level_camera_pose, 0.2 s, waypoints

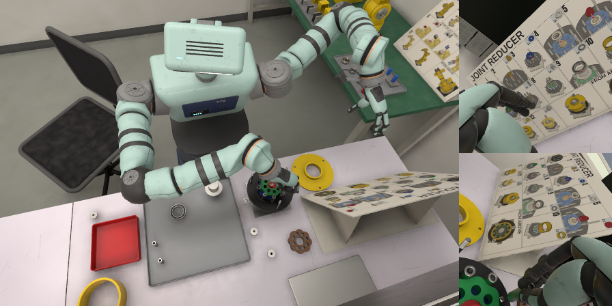R 165 688 279, 6 100 -6, 96 -7 -29, 0, tips 12 34 104, 20 42 105, 6 50 106. L 400 590 455, 0 100 0, -56 0 83, 81, tips 13 10 103, 18 -89 104, 3 -90 105. Base. Camera 832, 0 86 50, 100 -1 0
R541672320506600494596493471000t500500500i500500500m500500500 L600648364500600500444500583081t500500500i500500500m500500500 B500500500

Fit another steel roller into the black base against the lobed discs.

R541674321511599492595487472000t502512495i498496498m499491496 L600647364500600500445500584081
